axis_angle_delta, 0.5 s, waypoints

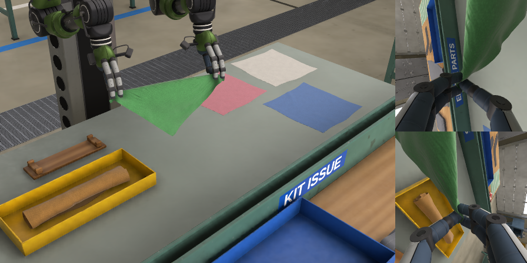R 487 -282 1064, 73 -27 -63, 58 -23 78, 0, tips 0 -7 146, 12 2 146, -12 4 147. L 604 13 1063, 73 -27 -63, -58 23 -78, 0, tips 0 6 146, 12 -5 146, -12 -4 147. Base. Camera 1497 -982 1724, -59 60 -54, 71 71 2

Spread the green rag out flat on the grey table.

right position: -3.0 -1.6 -2.7; rotation: 0.04 0.12 -0.99 16.0; thumb: 0.0 3.4 -2.3; index: 0.0 -2.5 -1.5; middle: 0.0 -2.8 -1.7
left position: 4.5 -5.3 -2.7; rotation: 0.06 0.12 -0.99 15.5; gripper: 0.0; thumb: 0.0 -3.3 -2.3; index: 0.0 2.5 -1.5; middle: 0.0 2.8 -1.7
base: 0.0 0.0 0.0
